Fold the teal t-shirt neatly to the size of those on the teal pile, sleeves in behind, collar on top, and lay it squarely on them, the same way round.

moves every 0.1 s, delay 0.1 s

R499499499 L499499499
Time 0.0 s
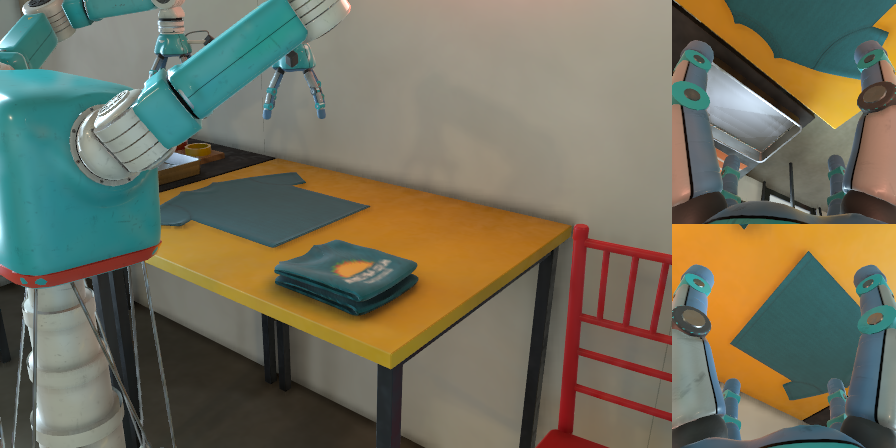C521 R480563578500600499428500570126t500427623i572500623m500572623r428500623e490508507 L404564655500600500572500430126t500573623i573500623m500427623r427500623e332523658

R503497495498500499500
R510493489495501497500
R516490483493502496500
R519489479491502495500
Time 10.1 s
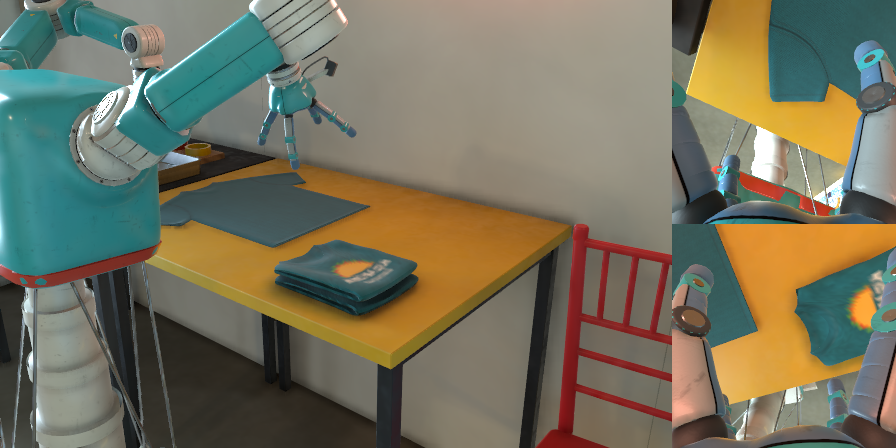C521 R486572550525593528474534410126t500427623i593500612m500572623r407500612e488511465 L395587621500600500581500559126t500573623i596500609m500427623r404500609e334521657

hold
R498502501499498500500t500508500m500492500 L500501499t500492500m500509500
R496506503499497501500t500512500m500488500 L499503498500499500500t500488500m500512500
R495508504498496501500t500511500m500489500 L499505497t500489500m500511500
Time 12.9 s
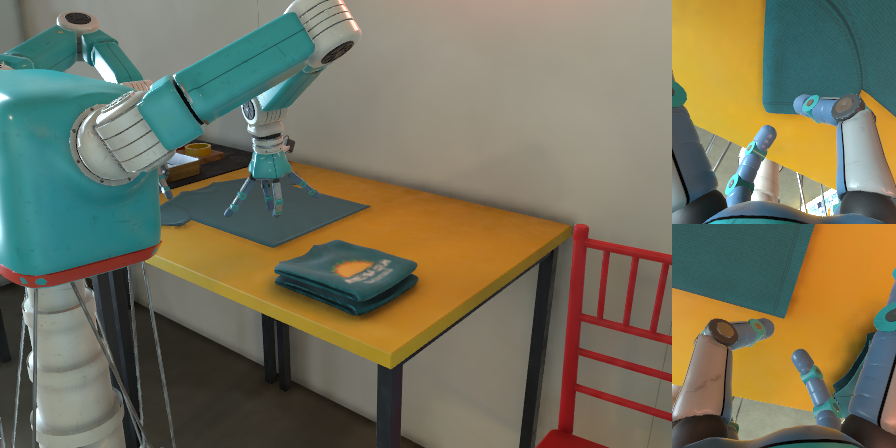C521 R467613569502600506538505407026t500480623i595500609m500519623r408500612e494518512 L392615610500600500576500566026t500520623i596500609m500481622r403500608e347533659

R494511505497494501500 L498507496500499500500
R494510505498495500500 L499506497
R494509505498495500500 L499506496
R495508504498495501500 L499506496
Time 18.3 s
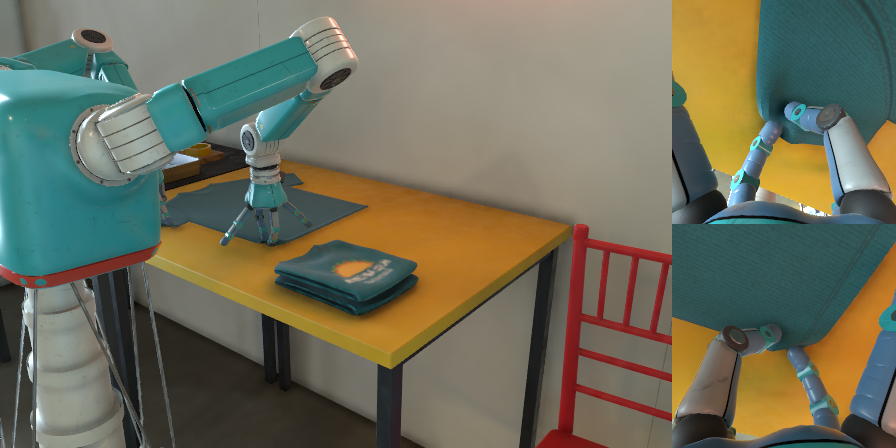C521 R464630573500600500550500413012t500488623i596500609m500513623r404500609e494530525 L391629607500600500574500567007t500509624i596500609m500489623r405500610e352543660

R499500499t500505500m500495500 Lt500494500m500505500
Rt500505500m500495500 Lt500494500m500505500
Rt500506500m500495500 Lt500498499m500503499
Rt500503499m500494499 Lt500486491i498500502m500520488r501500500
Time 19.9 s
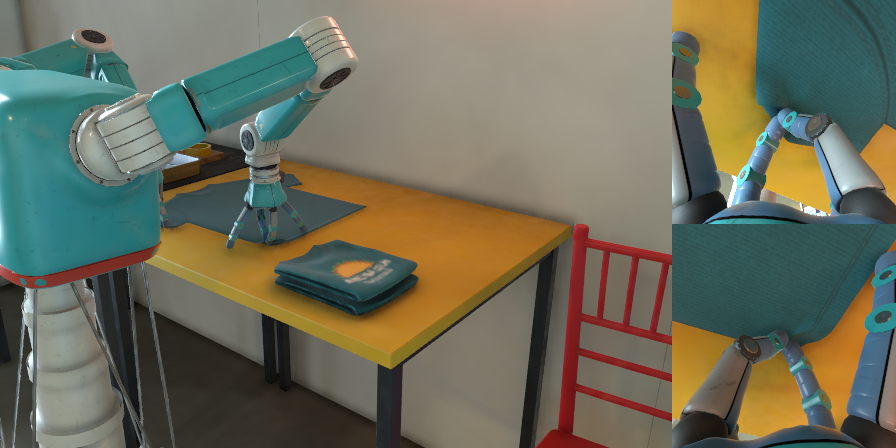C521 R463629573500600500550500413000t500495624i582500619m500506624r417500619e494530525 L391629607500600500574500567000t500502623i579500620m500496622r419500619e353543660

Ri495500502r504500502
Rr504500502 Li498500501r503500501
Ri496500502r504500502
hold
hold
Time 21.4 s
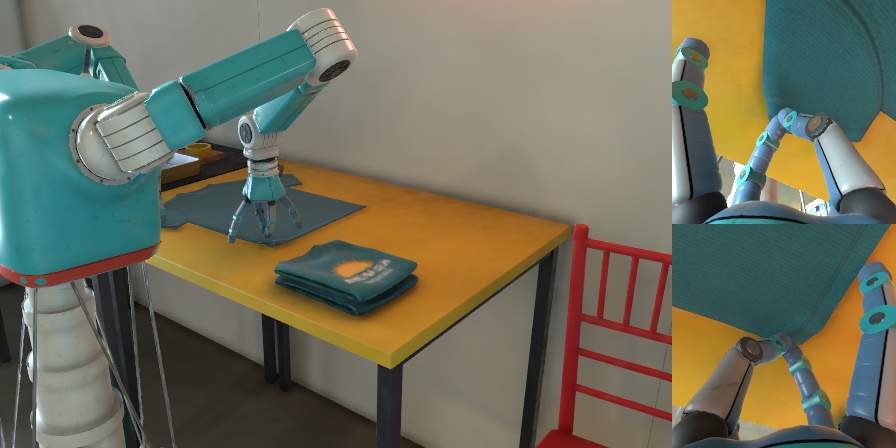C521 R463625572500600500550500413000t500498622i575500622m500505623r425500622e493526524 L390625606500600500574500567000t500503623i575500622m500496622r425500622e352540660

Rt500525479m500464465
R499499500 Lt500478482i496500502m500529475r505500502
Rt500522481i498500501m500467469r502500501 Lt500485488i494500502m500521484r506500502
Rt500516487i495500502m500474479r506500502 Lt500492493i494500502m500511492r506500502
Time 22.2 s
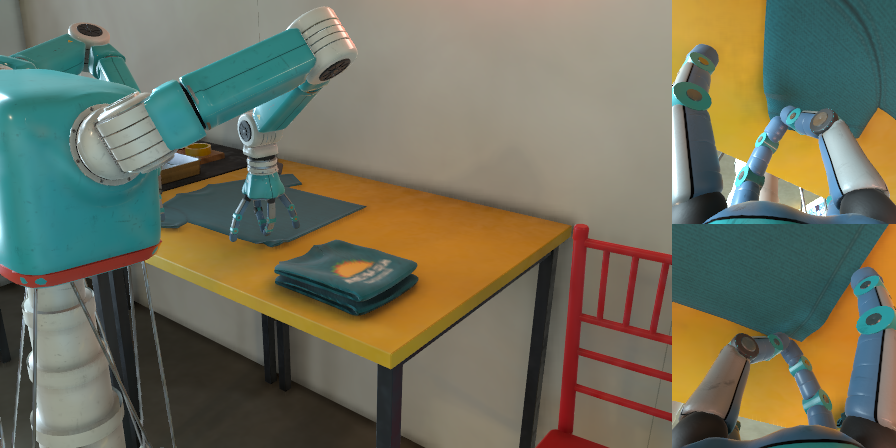C521 R463625572500600500551500414000t500495621i573500623m500505621r427500623e493526524 L390624606500600500574500567001t500508623i573500623m500493622r428500623e352540660

R498498500500496500500t500474501i518500489m500530502r481500489 Lt500523500i518500490m500473501r482500490
R498499500500495500500t500477501i512500492m500525503r486500491 L501499499t500518499m500481500r487500492
R498499501500495500500t500489500i508500494m500513501r491500493 L501500499t500510500i511500492r490500493
R497499501500494499500i506500495 L502500499t500504500i508500493m500497500r492500494
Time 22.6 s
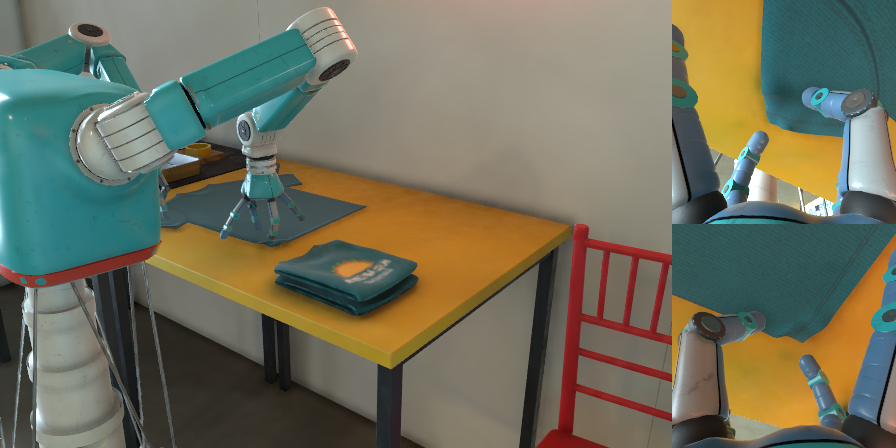C521 R462624572500600500556500417048t500469623i592500613m500530624r408500612e493526524 L391624606500600500574500567047t500531623i589500614m500470623r411500614e352540659

R497499501500494499500m500501500 L502499500t500501500i506500495r494500495
R497499501500494500500t500501500i502500498 L502499500t500499500
R498499501500493500500m500499499 L502499500
R497499500500493500500 L502500499m500501500
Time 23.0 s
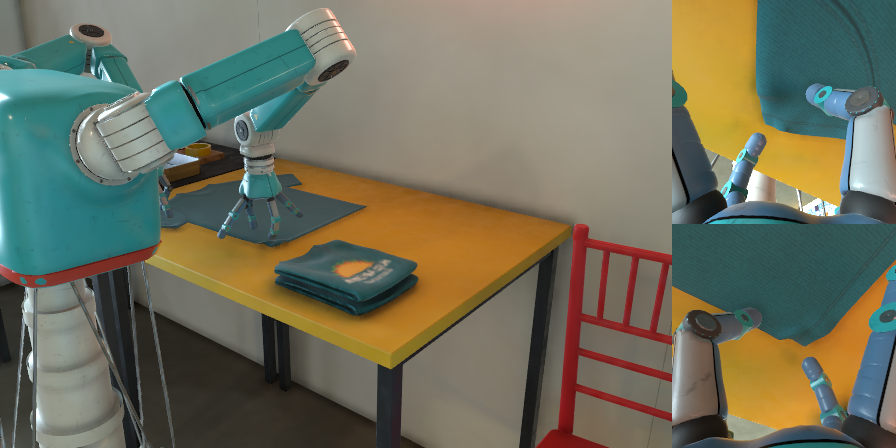C521 R461625573500600500564500423051t500468623i594500610m500532623r404500609e493527525 L392624606500600500574500567050t500532623i596500608m500468623r404500609e353540659

R497499500500494500500i503500497m500499500 Lt500499500
R497499501500494500500t500501500 L501499500
R497499501500494500500m500499500 L502499500
R497499501500495500500
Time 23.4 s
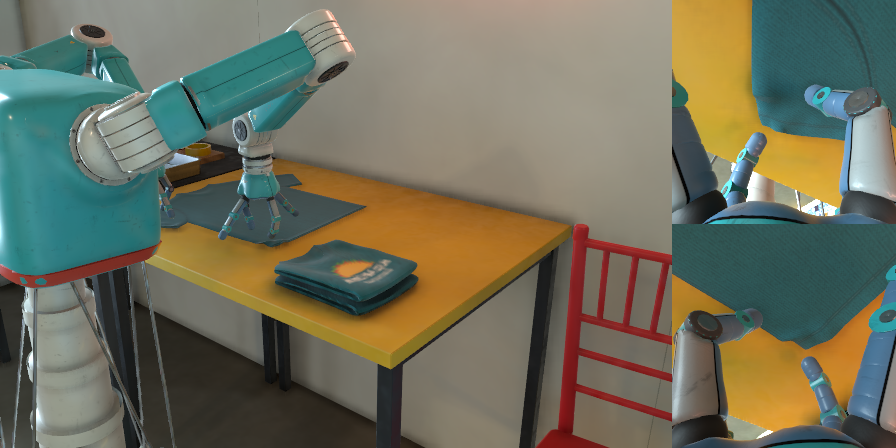C521 R460625574500600500571500429049t500469623i595500610m500531623r404500609e493527526 L393624607500600500574500567049t500531623i596500608m500469623r404500608e353540659

R498499500501495500500 L501499499
R498499500501496500500 L501499499
R498499500500496500500 L501499500
L501499500
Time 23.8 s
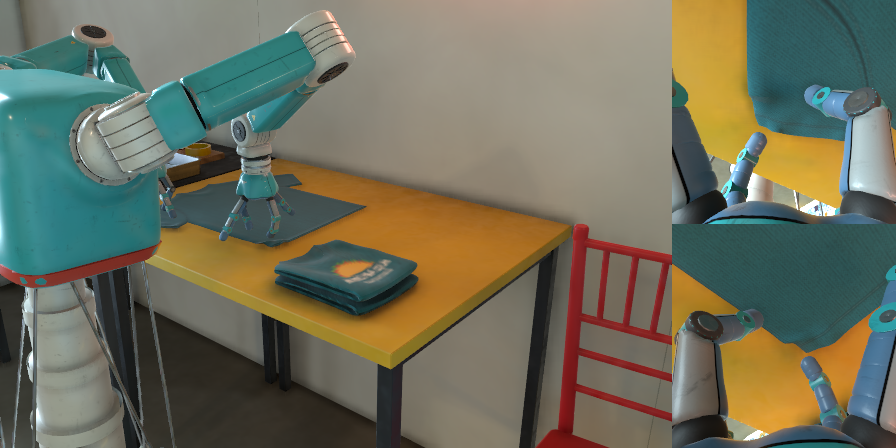C521 R459625574500600500575500434049t500469623i595500610m500531623r404500609e492528526 L394625606500600500574500567049t500531623i596500608m500469623r404500608e354541659

R499498500500499500500
hold
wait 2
R500500500 L499500500
R500502500 L500502500e501499500
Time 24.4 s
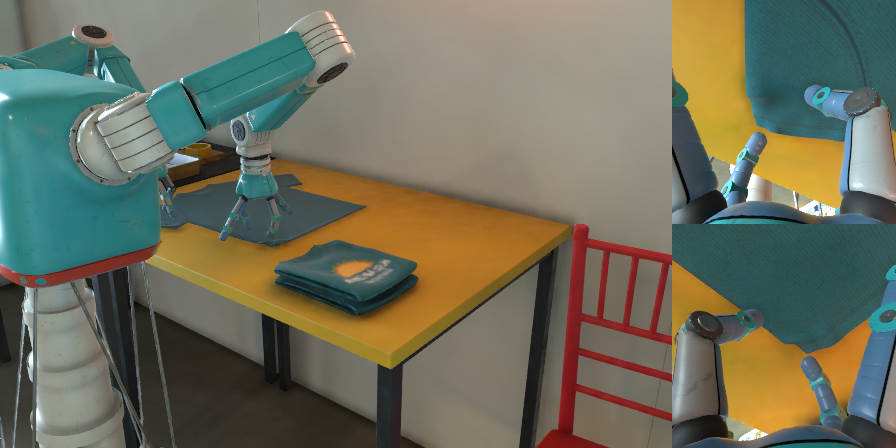C521 R459625574500600500576500435049t500469623i595500610m500531623r404500609e492528526 L394625606500600500574500567049t500531623i596500608m500469623r404500608e354541659

R499503500 L500503501
R499503500 L501503501
R500504501e498501504 L501503501
R500505501 L501503500
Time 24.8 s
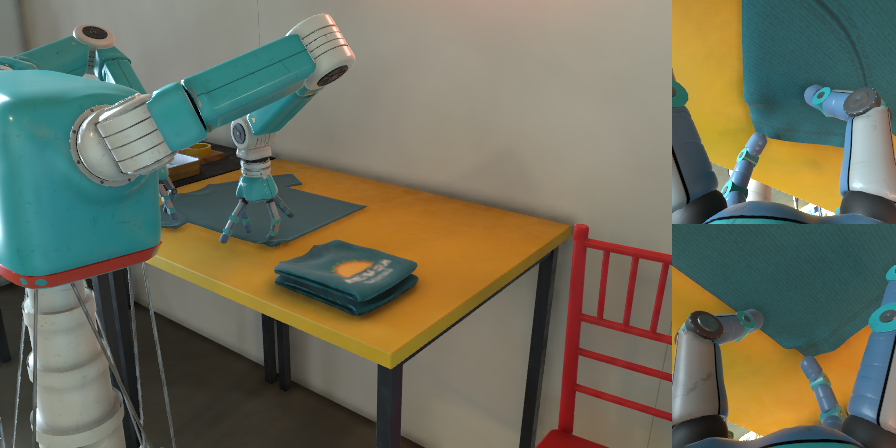C521 R459627575500600500576500435049t500469623i595500610m500531623r404500609e492529527 L394627607500600500574500567049t500531623i596500608m500469623r404500608e355541659

R500504501 L501503500
R500504500 L501503501
R500503500 L500503501
R499502500 L500502500
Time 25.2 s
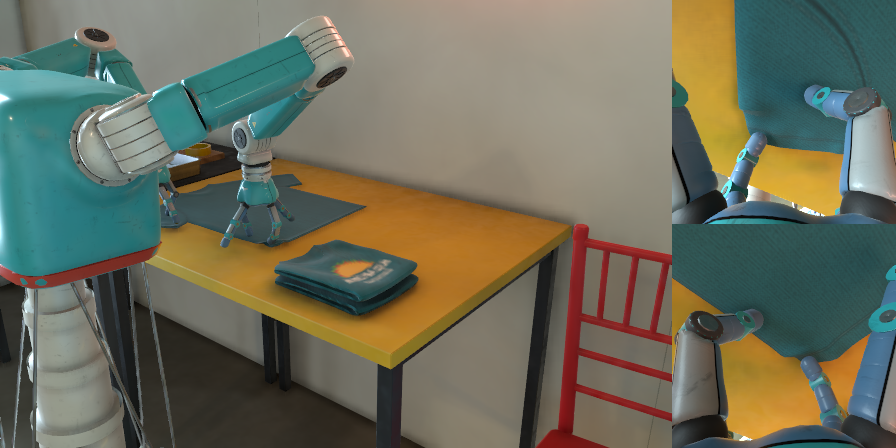C521 R459629575500600500576500435049t500469623i595500610m500531623r404500609e492530528 L395628608500600500574500567049t500531623i596500608m500469623r404500608e355543659

R499501500 L500501500
hold
Lm500501500
hold
Rt500503500i502500498m500496500 Lt500496500m500505500
Rt500511500m500489500 Lt500488500m500512500
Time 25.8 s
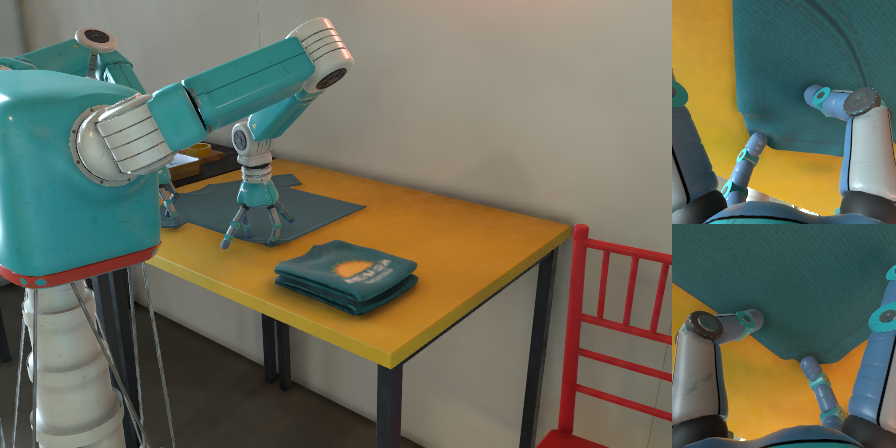C521 R459630575500600500576500435048t500469623i595500610m500531623r404500609e492530529 L395629608500600500574501567048t500531623i596500608m500469623r404500608e355543659

Rm500489500 Lt500488500m500512500
Rt500511500m500488500 Lt500487500m500512500
Rt500505500m500495500 Lt500494498m500508498
Rt500511495i501500499m500484492r502500502 Lt500483491i496500504m500523488r503500503
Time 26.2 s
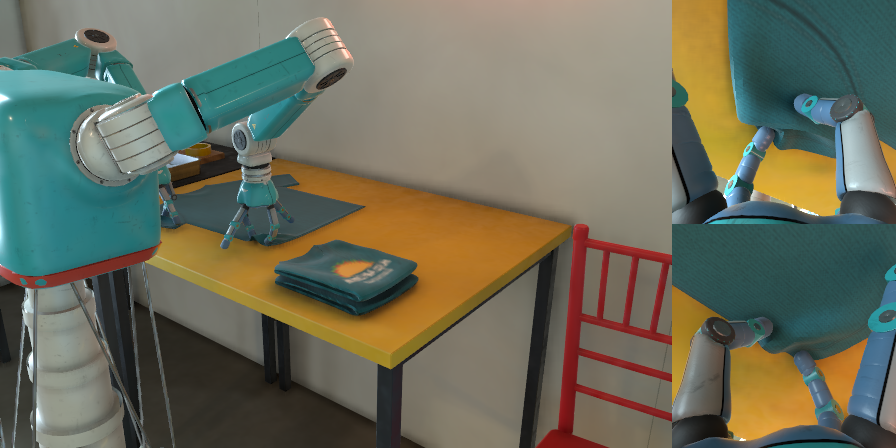C521 R459630575500600500576500435025t500481623i594500610m500519623r404500609e492530529 L395629608500600500574500567022t500518624i596500608m500482623r404500608e355543659

Rt500521488i498500501m500471481r505500504 Lt500475484i495500504m500533476r505500504
Rt500525483i496500504m500466473 Lt500477484i495500504m500531475r505500504
Rt500517488i495500504m500477482r505500504 Lt500482488i495500504m500524481r505500504
Ri496500503r505500504 Lt500483488i495500504m500523482r505500504
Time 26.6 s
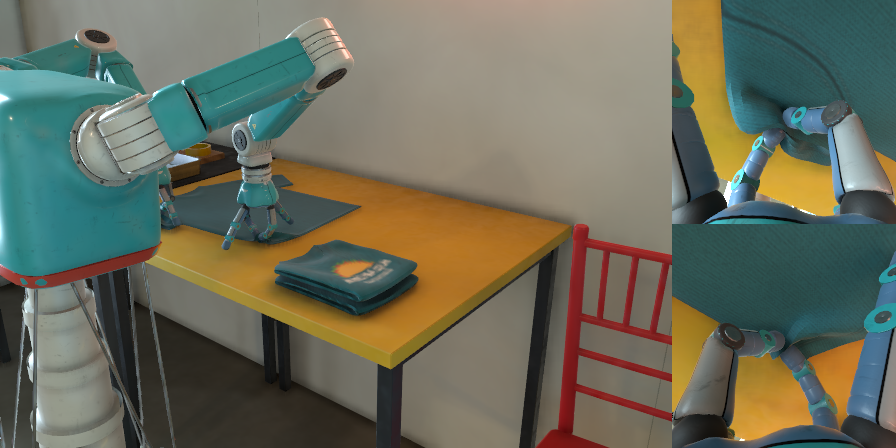C521 R459630575500600500576500435000t500491618i591500613m500505616r408500612e492530529 L395629608500600500574500567000t500508618i592500612m500494617r408500612e355543659

Rt500517489i496500503r505500504 Li495500504r505500504
Rt500518488m500477482r506500504 Lt500483488i494500504m500522483r506500504
Rt500518489m500478484r506500504 Lt500485491i494500504m500519487r506500504
Rt500516490i498500501m500481487r506500504 Lt500487492m500517489r506500503
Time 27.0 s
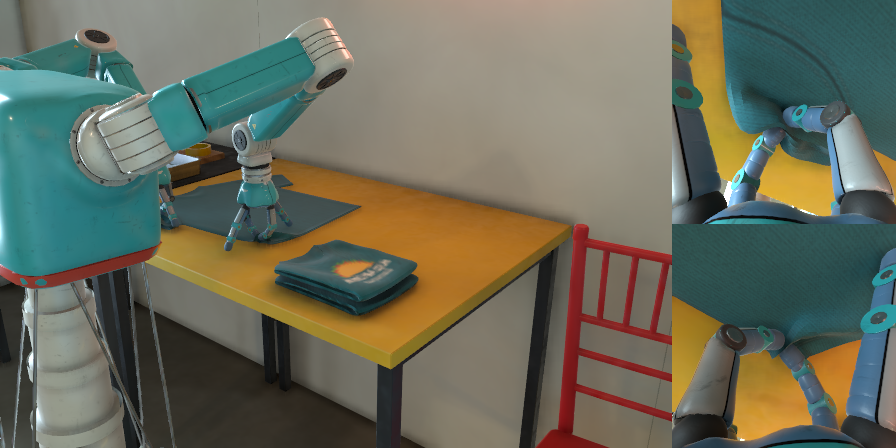C521 R459630575500600500576500435000t500491620i586500617m500505617r414500617e492530529 L395629608500600500574500567000t500508619i586500617m500494618r414500617e355543659

Rt500513493m500484491r506500503 Lt500489494i496500502m500515491r506500503
Rt500510495m500489494 Lt500491495m500513493r505500503
Rt500507497i497500502m500493497 Lt500493496i498500501m500510495r506500503
Rt500505498i496500502m500496498r504500502 Lt500494497i497500501m500507496
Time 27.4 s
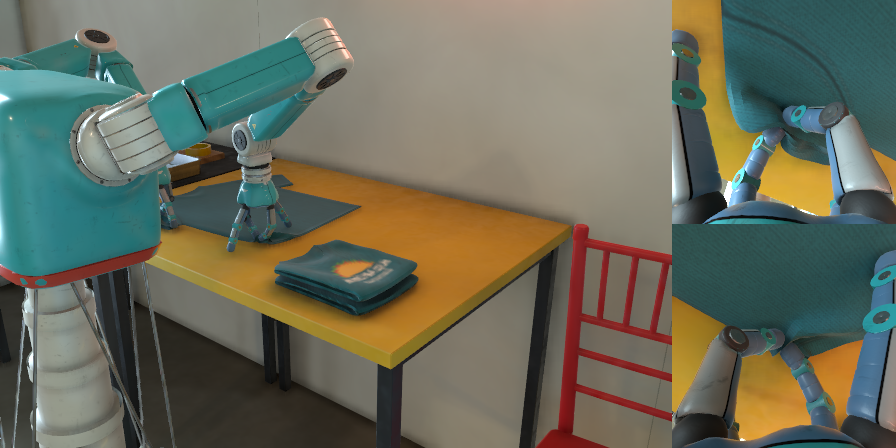C521 R459630575500600500576500435001t500491621i584500618m500505619r421500620e492530529 L395629608500600500574500567001t500508621i581500620m500494619r421500620e355543659

Rt500503499i497500502m500498500 Lt500496498i497500502m500504498r503500501
Rt500501500i500500499m500500501r501500500 Lt500498500i497500501m500502500
Rm500501501r496500498 Lt500499500m500500501r498500499
Rt500501500i503500498m500501501r493500496 Lt500500501i502500498m500499501r495500498
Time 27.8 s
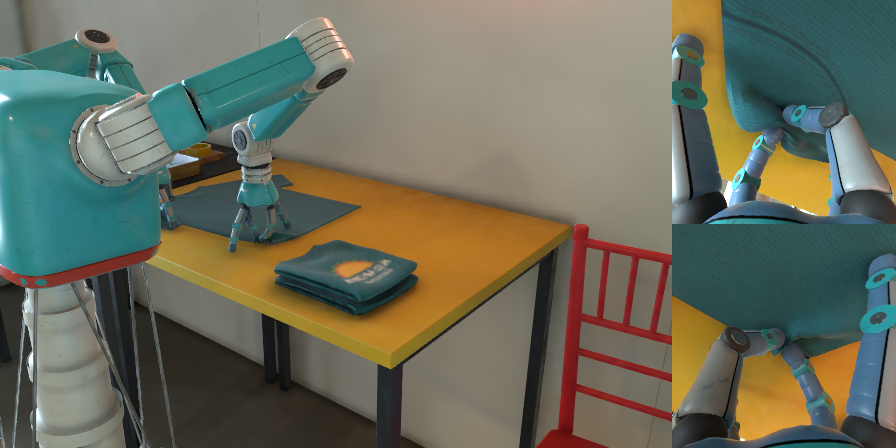C521 R459630575500600500576500435002t500491622i581500619m500506621r423500621e492530529 L395629608500600500574500567003t500509621i578500621m500493620r425500622e355543659

Rt500500501i505500497m500502501r491500495 Li506500497m500499501r492500496
Ri506500496r491500495 Li509500495m500498501r491500495
Ri506500496r492500495 Li509500495r492500495
Ri506500496m500501501r494500496 Li508500495m500499501r493500495
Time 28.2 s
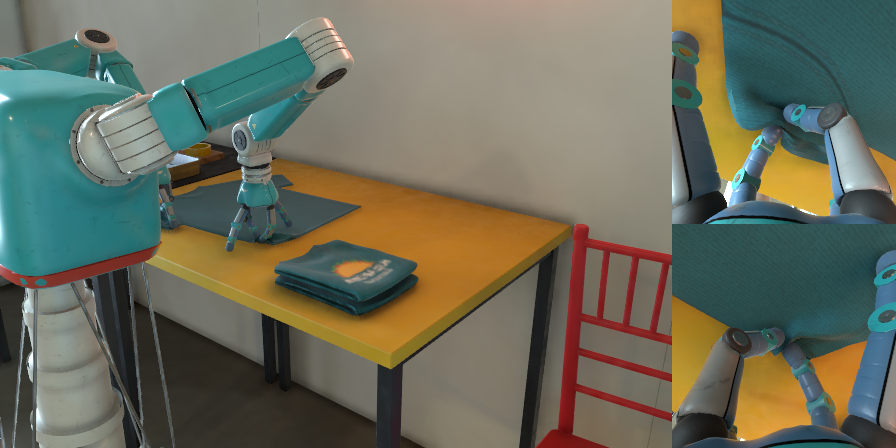C521 R459630575500600500576500435003t500491623i586500616m500508621r413500616e492530529 L395629608500600500574500567005t500509622i584500618m500491621r416500618e355543659

Rt500501499i505500497m500499500r496500497 Li506500496m500501500r494500496
Rt500504497i501500499m500494497r499500499 Lt500496498i502500498m500506497r497500498
Rt500507496i496500503m500489494r503500502 Lt500493496i497500502m500511494r503500502
Rt500507496i495500504r505500504 Lt500493496i494500504r506500504
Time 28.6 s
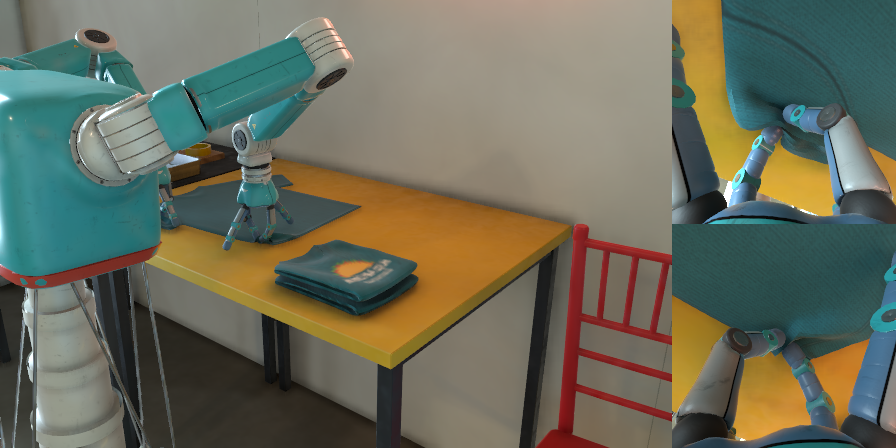C521 R459630575500600500576500435001t500492622i590500614m500506621r410500613e492530529 L395629608500600500574500567002t500508622i589500614m500492621r411500614e355543659

Ri494500504r506500504
Ri494500504r506500504 Li494500503r506500503
Ri496500502 Li494500503r506500503
Ri496500502r505500503 Li494500503r506500503
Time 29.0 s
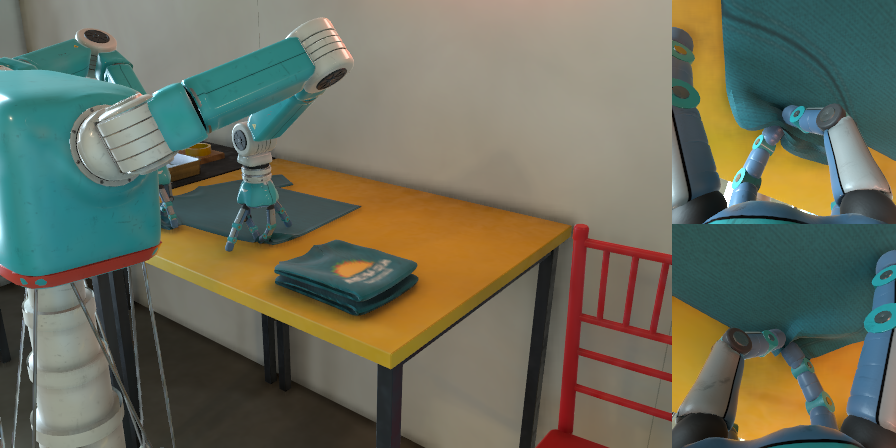C521 R459630575500600500576500435001t500492622i584500618m500506621r416500618e492530529 L395629608500600500574500567001t500508622i583500618m500493621r417500618e355543659

Ri496500502 Li496500502
Ri495500503 Li496500502r504500502
Ri495500502r502500501 Li496500502r504500502
hold
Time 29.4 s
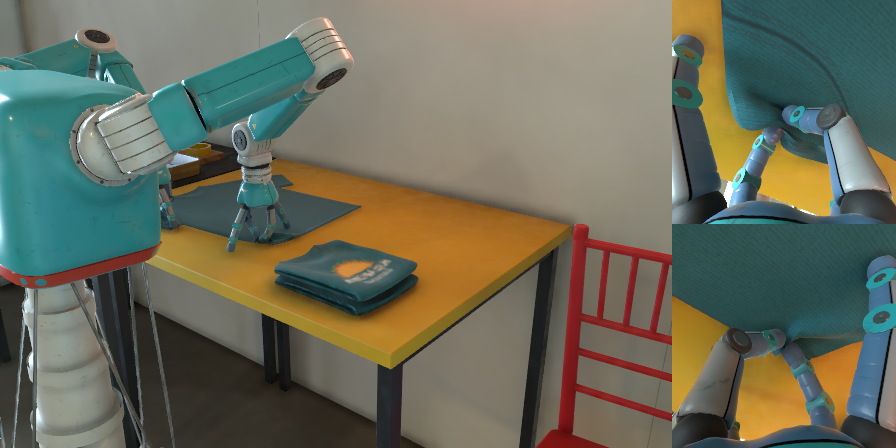C521 R459630575500600500576500435001t500492622i579500621m500506621r420500620e492530529 L395629608500600500574500567001t500508622i577500621m500493621r423500621e355543659

Ri498500501r502500501
Ri499500501
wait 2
R499496499r501500500 L499496499
R499494498 L499494498
R499492498r501500500 L498493498
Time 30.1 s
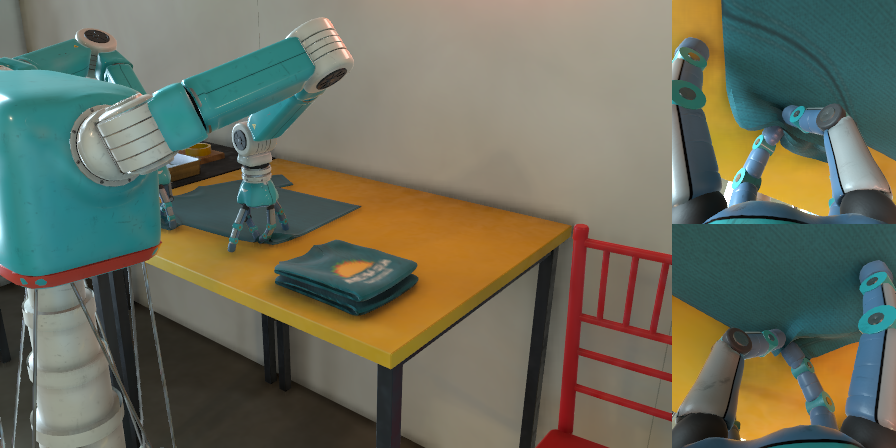C521 R459629575500600500576500435001t500492622i576500622m500506621r422500621e492530528 L395628608500600500574500567001t500508622i575500622m500493621r425500622e355542659

R498492498r502500501 L498492498
R498491498 L498491498
R499491498 L499491498
R499492498 L499491498
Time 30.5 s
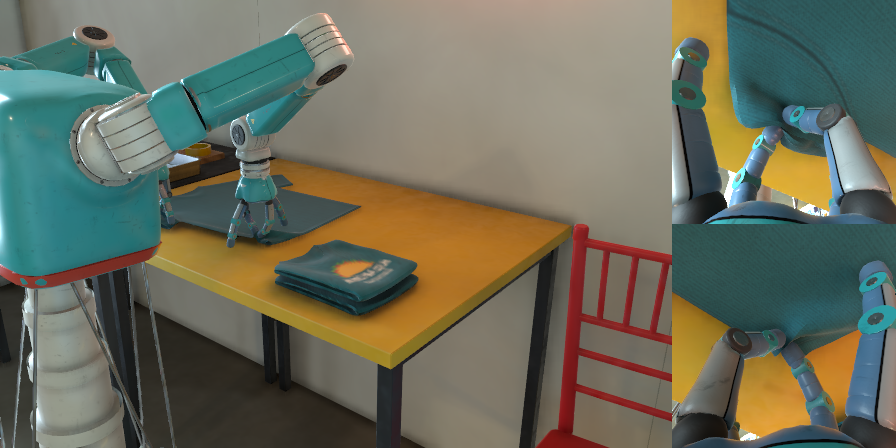C521 R459626575500600500576500435001t500492622i576500622m500506621r424500622e492528527 L394625607500600500574500567001t500508622i575500622m500493621r425500622e354540659

R499494499 L499493499
R499496499 L499496499
hold
hold
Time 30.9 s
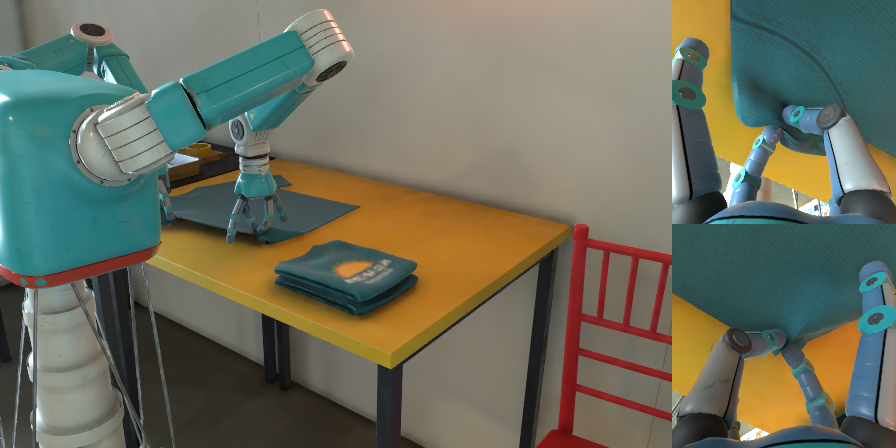C521 R458624574500600500576500435001t500492622i576500622m500506621r424500622e492527527 L394623607500600500574500567001t500508622i575500622m500493621r425500622e354539659

hold
R499498500 Le504492497
Le507479493
Le511474489
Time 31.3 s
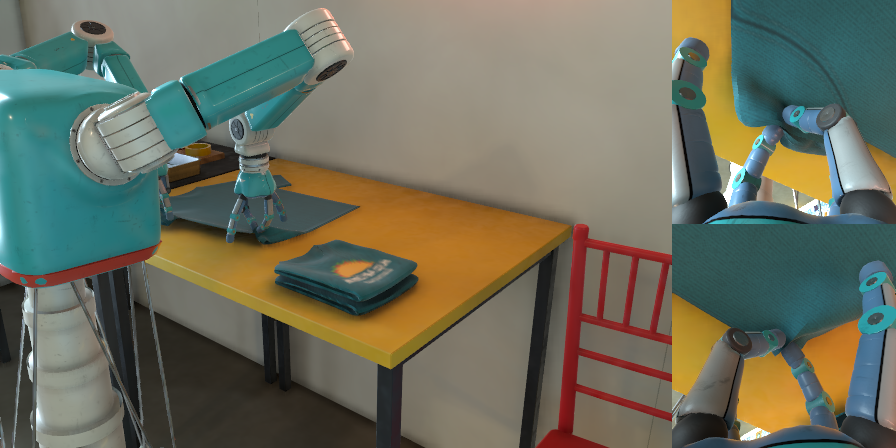C521 R458624575500600500576500435001t500492622i576500622m500506621r424500622e492527527 L394623607500600500574500567001t500508622i575500622m500493621r425500622e355535657

Le511473488
Le512472486
Le513472483
R498499498 L499498498500501500500e510479486
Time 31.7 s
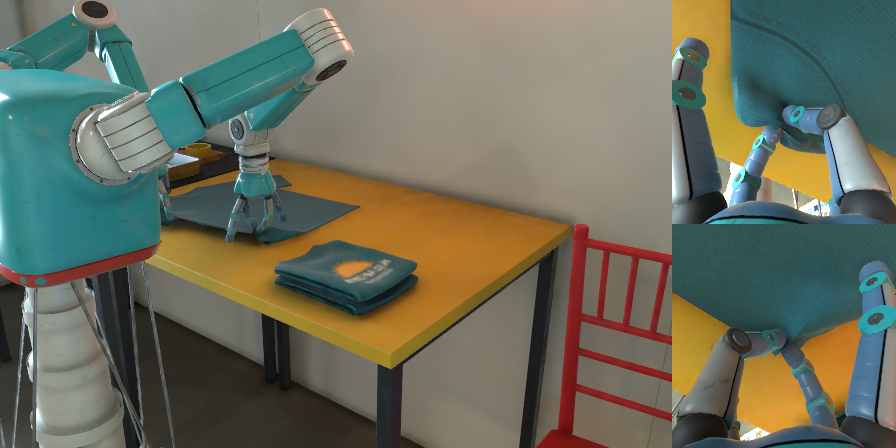C521 R458624574500600500576500435001t500492622i576500622m500506621r424500622e492527527 L394624607500600500574500567001t500508622i575500622m500493621r425500622e360523651

R496499496 L497498496e504492495
R494498494 L494498495499501501500e500498500
R492499492500501500500 L492499495498500501500e499500500
R491499491 L492499494498500501500
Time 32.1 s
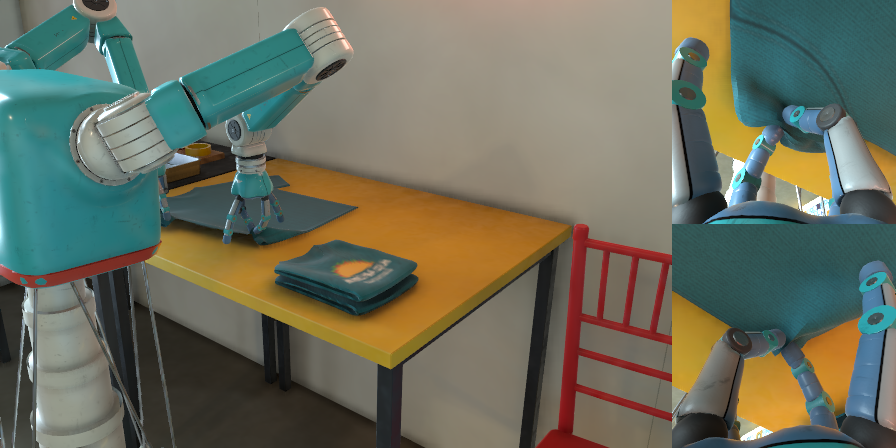C521 R456624572500600500576500435001t500492622i576500622m500506621r424500622e492526527 L392623605499600498575502567001t500508622i575500622m500493621r425500622e361521649

R490499490 L491499493498501501500
R488499490500501500500 L490499492498501502500
R488499489 L490499492498501502500
R488499488500501500500 L489499491498501502500
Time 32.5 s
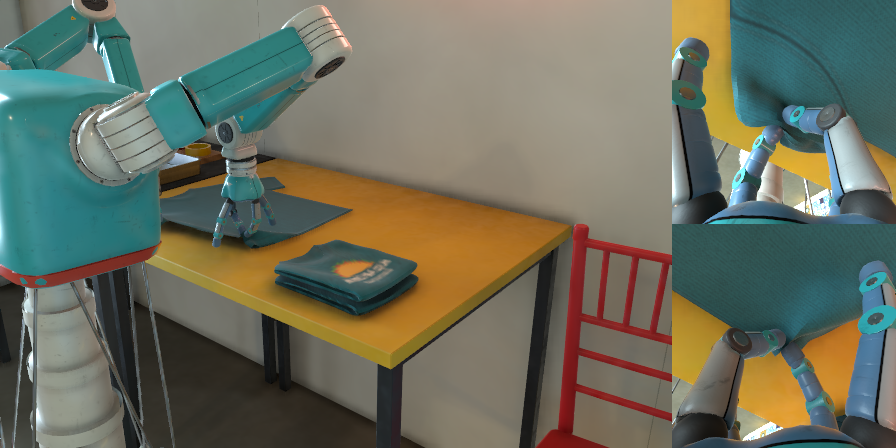C521 R451624568500600500575500434001t500492622i576500622m500506621r424500622e491525527 L388623602496600496575506566001t500508622i575500622m500493621r425500622e360521650

R487499488 L489499491498501502500
R487499489500501500500e495496505 L489499491498501502500
R487500489 L489499491498501502500
R488500488500501500500 L489499492498501501500
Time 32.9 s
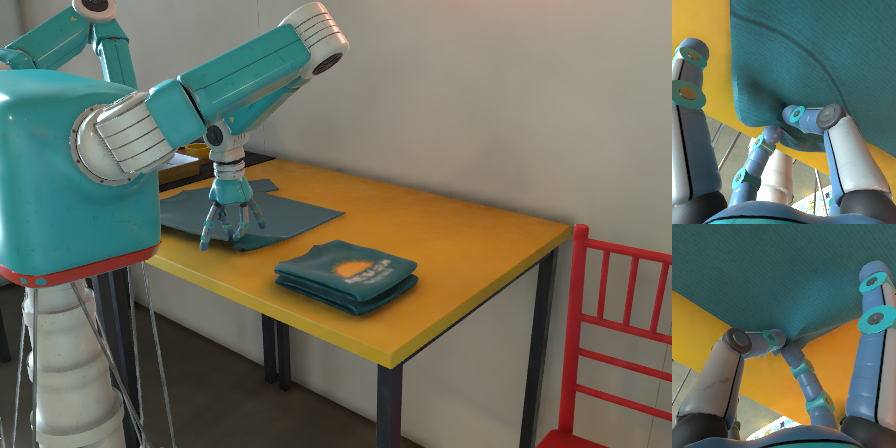C521 R447624565500600500574500433001t500492622i576500622m500506621r424500622e490524528 L384623599493600493576509564001t500508622i575500622m500493621r425500622e360522650

R489499489 L490499492498501501500
R490498490500501500500 L491499489497502502500e514483484
R491499491 L492500489497502502500e535453452
R492499491 L491498490498502503500e547440423
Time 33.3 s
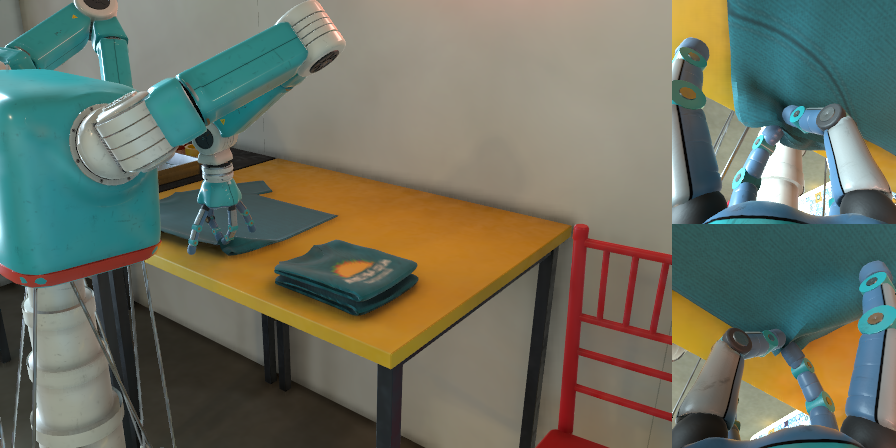C521 R441625560500600500573500432001t500492622i576500622m500506621r424500622e488524530 L379624595490599489577515562001t500508621i575500622m500493621r425500622e367513641

R493499492 L491498493499501503500e547449408
R494499495 L497498500500499500500e534470424
R497499498500501500500 L502498503501499498500e515489462
Le503498491
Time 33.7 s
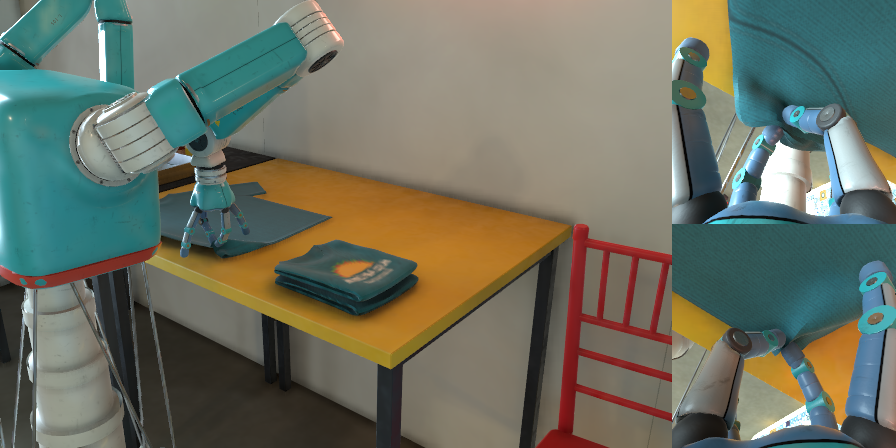C521 R439625558500600500573500431001t500492622i576500622m500506621r424500622e488524531 L378623595489599490576515563001t500508621i575500622m500493621r425500622e380499612

hold
hold
hold
hold
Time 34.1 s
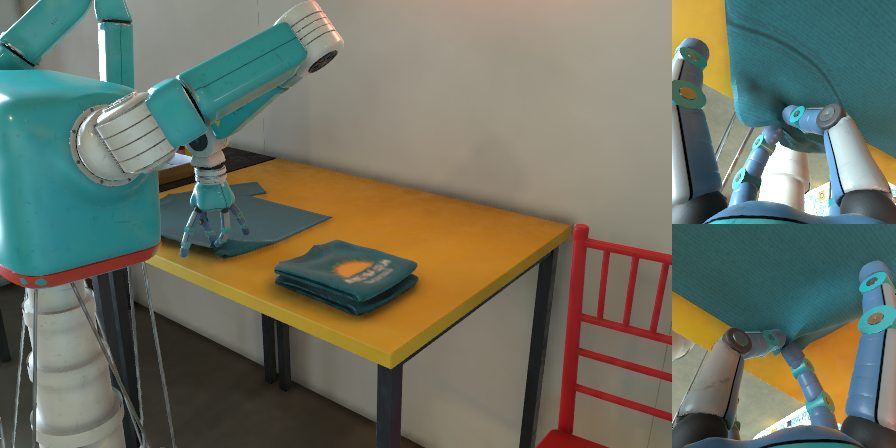C521 R439625558500600500573500431001t500492622i576500622m500506621r424500622e488524531 L378623595489599490577515563001t500508621i575500622m500493621r425500622e379499612

hold
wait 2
Le504499493
L499499499
Le503499492
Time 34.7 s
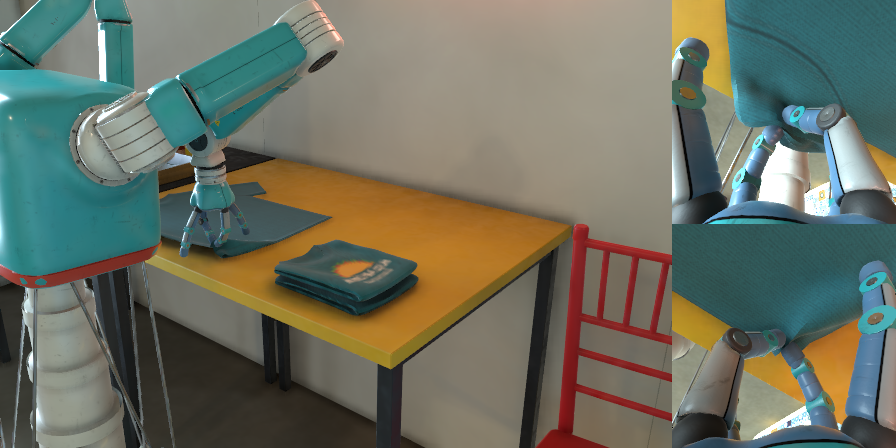C521 R439625558500600500573500431001t500492622i576500622m500506621r424500622e488524531 L378623595489599489577515563001t500508621i575500622m500493621r425500622e380498610

Le502500494
hold
L499498500e501499497
R500497499 L500494501e497496497
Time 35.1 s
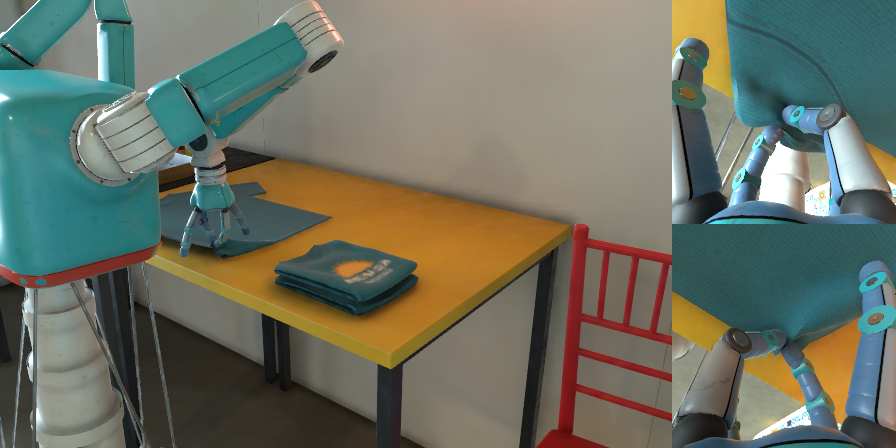C521 R439625558500600500573500431001t500492622i576500622m500506621r424500622e488524531 L377623595489599490577515563001t500508621i575500622m500493621r425500622e381498608

R500495500 L500490501499500500500e493492497
R500494501 L501488500e490490499
R500494501 L501487501499500501500e487490503
R501494502499499500500 L502486503499500501500e485491507
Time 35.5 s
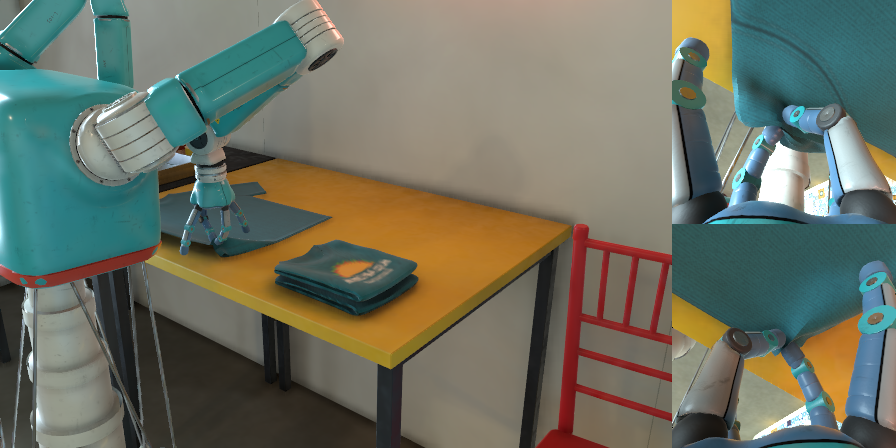C521 R439623558500600500573500431001t500492622i576500622m500506621r424500622e488523530 L378620596490599489577515563001t500508621i575500622m500493621r425500622e376494608

R502494503499499501500 L503487505498500501500e485492509
R502494504 L504488506498499502500e486494510
R503494504499500501500 L505489507e487496512
R503494505 L506489509499500502500e488497513
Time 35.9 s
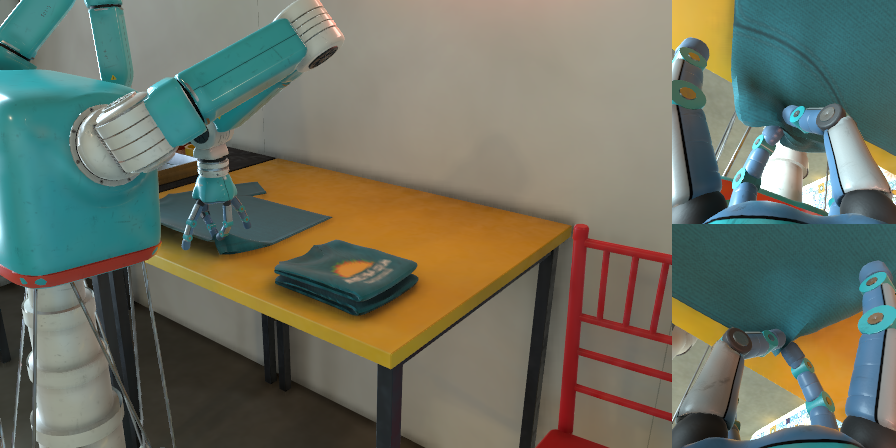C521 R440621560499600499573500432001t500492622i576500622m500506621r424500622e488522529 L380615598487598487575518563001t500508621i575500622m500493621r425500622e370491612

R503494505499500501500 L506490510498500503500e489499513
R504495506499499501500 L507491510497499503500e490501513
R505496507499499501500 L508491511497499503500e491502513
R504496507498500501500 L508492512498499503500e492503513
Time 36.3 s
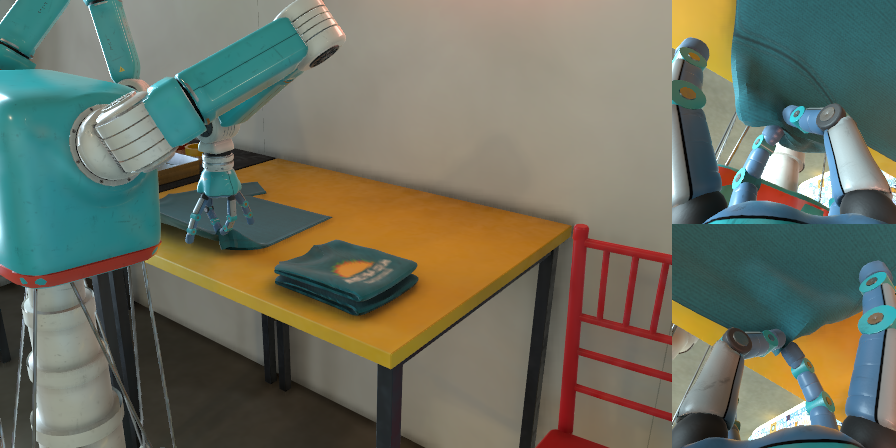C521 R442619562497600498573500432001t500492622i576500622m500506621r424500622e489521528 L382612601484597484575523563001t500508621i575500622m500493621r425500622e367491617

R505496507498500501500 L508493512498499503500e494505514
R505496507499499502500 L508494513497499503500e494507516
R505497508499499502500 L509495513497499503500e494510520
R505498508498500501500 L509497514497499503500e494513522
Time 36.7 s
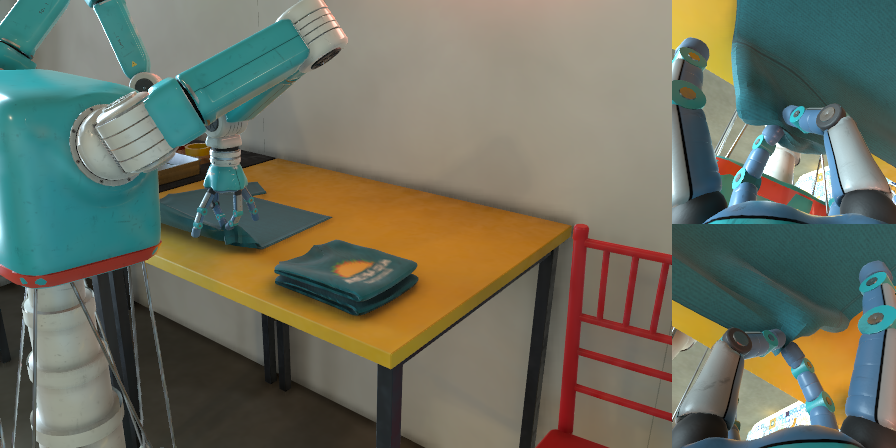C521 R445618566495600495574501433001t500492622i576500622m500506621r424500622e490523527 L387609607479596479572529563001t500508621i575500622m500493621r425500622e363494625

R505498508498499501500 L509498514497498503500e494515522
R505498508499499502500 L509499514497498503500e495517522
R506498508499500502500 L510499514497499503500e496518522
R506499508498500501500 L510500514497499504500e498519520
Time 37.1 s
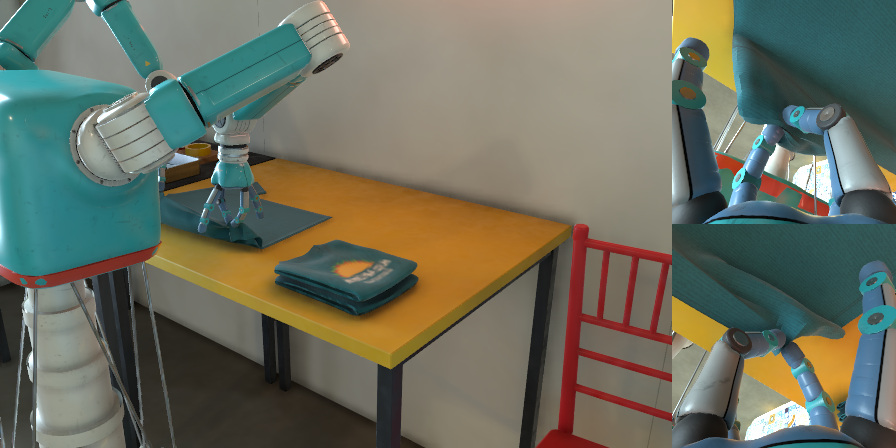C521 R447618569492599493575501433001t500492622i576500622m500506621r424500622e491524527 L391608613475593474569536563001t500508621i575500622m500493621r425500622e361501635

R505500508498499501500 L509502514497499504500e499520519
R505500508499499501500 L509503513497499503500e499521518
R505500508499499501500 L509503513497499502500e499521517
R504501507498500501500 L508504512497499503500e500523516
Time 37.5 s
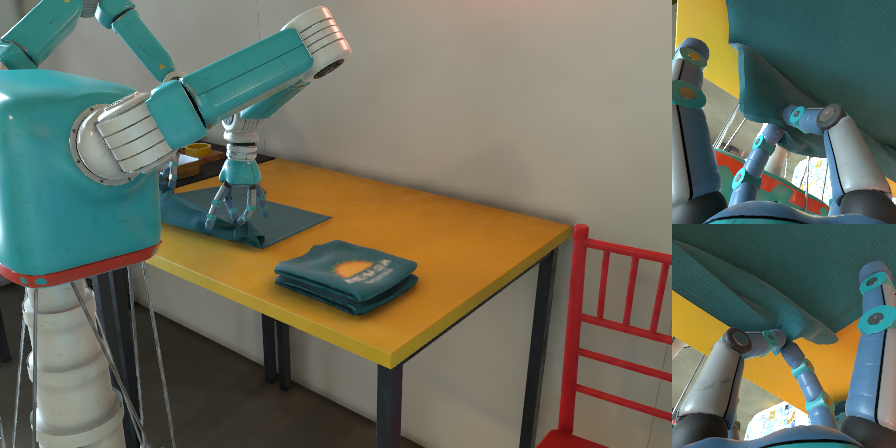C521 R450618573491599490575501434001t500492622i576500622m500506621r424500622e491527528 L396610619471591470566542562001t500507621i575500622m500493621r425500622e361510643

R504502507498500502500 L507505512498499503500e500522514
R503501505 L505504508499499502500e501516509
L502501503
hold
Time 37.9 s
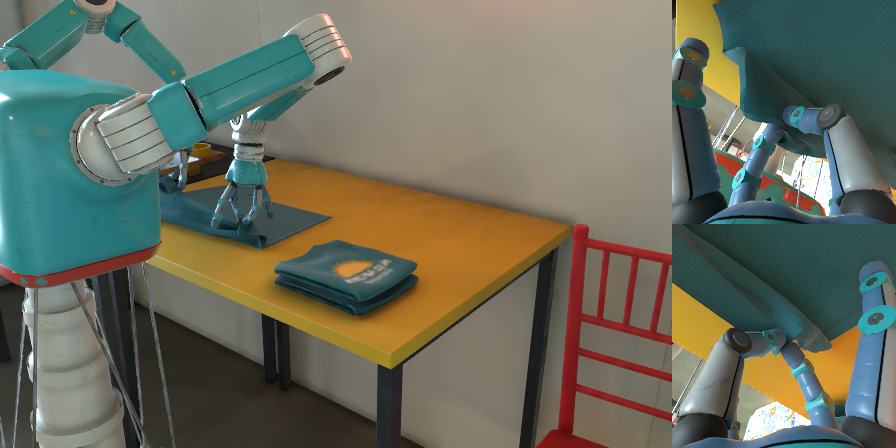C521 R452619575488599488575501434001t500492622i576500622m500506621r424500622e491529529 L399612623468589467564546561001t500507621i575500622m500493621r425500622e361517647

hold
hold
hold
hold
